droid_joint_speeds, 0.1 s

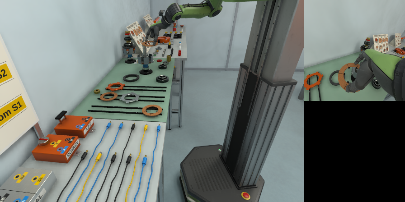R joints -24 50 130 -76 107, 402 -378 1054, 41 11 -91, 41 -91 8, 51, tips 14 2 125, 17 92 126, 6 45 63, -10 43 56. Torso joints 887. Base. Camera 493 761 1303, -6 -86 -51, -99 10 -4

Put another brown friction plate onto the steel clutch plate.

[-0.30, 0.92, -0.10, 0.15, 1.38, 0.62, 0.000, 0.000, 0.000, 0.000, 0.000, 0.000, 0.000, 0.000, 0.000, 0.000, 0.000, 0.000, 0.000, 0.000, 0.000, 0.00]
